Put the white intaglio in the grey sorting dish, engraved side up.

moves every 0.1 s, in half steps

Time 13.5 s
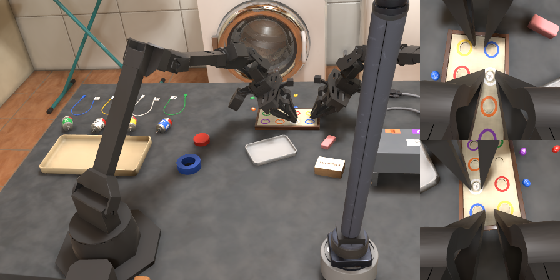C536 R542689521447584512516497599012 L531688520552585489491493401014

L508502494501502497500
L507504492
hold
L504504491
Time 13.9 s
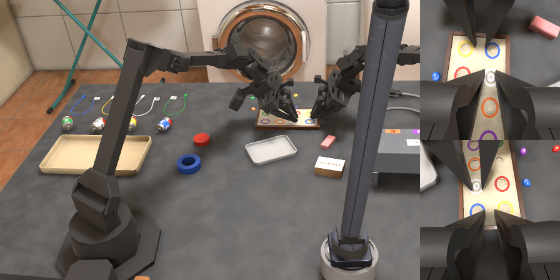C536 R542689521447584512516497599012 L532688520553584490491493401013

hold
L504506491501502502497
L501508488499502503500
L498512487498502505500
L497512486
hold
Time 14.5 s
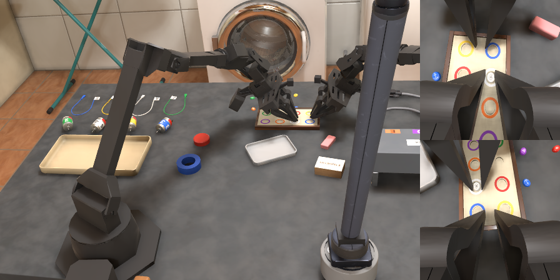C536 R542689521447584512516497599012 L532688520553584490491493401012

hold
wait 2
L498504487505504502500
L498500487514504502500
L493514481515506504500
